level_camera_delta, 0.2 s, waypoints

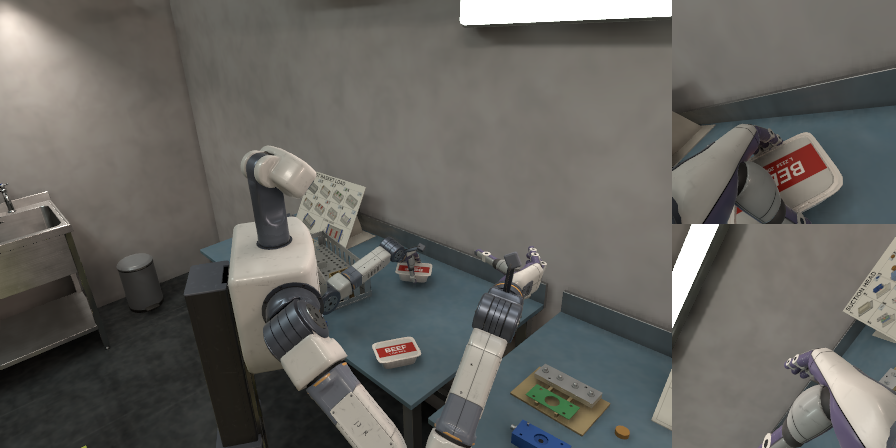R 320 506 907, -12 -6 99, 98 13 13, 96, tips 15 -12 123, 21 106 124, 4 106 125, -13 107 122, -28 104 102. L 229 963 1640, 30 95 9, -28 18 -94, 90, tips 16 10 123, 21 -100 125, 4 -92 126, -13 -93 121, -28 -106 101. Base. Camera 1013, -4 41 91, 100 9 0

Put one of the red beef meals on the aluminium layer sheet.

R500500499500500500500 L472403502500491500485t499484503i499515502m500503500r500503500l500501501 B500500500
